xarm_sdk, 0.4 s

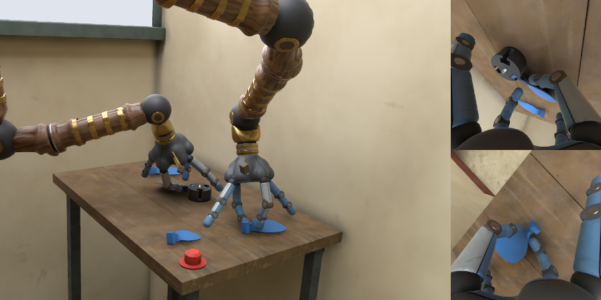R 652 -156 24, -9 -34 -94, 0 94 -34, 28, tips 0 -25 179, 145 0 159, 0 23 178, -145 0 158. L 624 149 46, 46 20 -86, -76 -42 -50, 26, tips 0 22 178, 128 0 170, 0 -23 178, -130 0 170. Base. Camera -171 -1041 550, 60 75 -27, 79 -61 7
right.set_servo_cartesian([651.9, -155.9, 24.0, -160.0, -4.7, 178.1])
right.set_gripper_position(124)
right.move_thumb(0.0, -24.7, 178.9)
right.move_index(144.6, -0.1, 158.9)
right.move_middle(-0.3, 23.3, 178.3)
right.move_ring(-145.5, -0.1, 157.8)
left.set_servo_cartesian([624.1, 149.1, 46.4, -149.8, -2.4, -62.5])
left.set_gripper_position(111)
left.move_thumb(0.0, 22.4, 177.9)
left.move_index(128.5, 0.0, 169.9)
left.move_middle(0.0, -22.8, 177.9)
left.move_ring(-130.3, 0.0, 169.8)
base.move(0.0, 0.0, 0.0)

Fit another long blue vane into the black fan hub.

right.set_servo_cartesian([651.6, -156.5, 23.1, -160.0, -4.6, 178.1])
right.set_gripper_position(129)
right.move_thumb(0.0, -24.7, 178.5)
right.move_index(146.6, 0.0, 157.0)
right.move_middle(0.5, 25.0, 179.1)
right.move_ring(-145.8, -0.2, 157.5)
left.set_servo_cartesian([622.7, 195.7, 77.2, -159.1, 4.1, -86.7])
left.set_gripper_position(122)
left.move_thumb(0.0, 23.5, 178.1)
left.move_index(145.4, 0.0, 158.4)
left.move_middle(0.0, -24.0, 178.4)
left.move_ring(-144.6, 0.0, 158.6)
base.move(0.0, 0.1, 0.0)
